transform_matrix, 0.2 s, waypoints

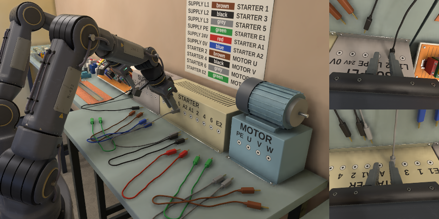R 608 5 108, 50 1 -86, -2 100 -1, 21. L 607 326 106, 50 0 -87, -1 100 0, 21. Base. Camera 8 -831 526, 52 76 -39, 83 -56 0
right matrix: -0.864 -0.025 0.503 0.608 -0.024 1.000 0.007 0.005 -0.503 -0.006 -0.864 0.108; gripper: 0.021
left matrix: -0.867 -0.010 0.498 0.607 -0.009 1.000 0.004 0.326 -0.498 -0.001 -0.867 0.106; gripper: 0.021
base: 0.000 0.000 0.000

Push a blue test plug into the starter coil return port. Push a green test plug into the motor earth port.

right matrix: -0.863 -0.091 0.497 0.590 -0.080 0.996 0.043 -0.045 -0.499 -0.003 -0.866 0.110
left matrix: -0.867 -0.037 0.496 0.585 -0.033 0.999 0.017 0.279 -0.497 -0.002 -0.868 0.107
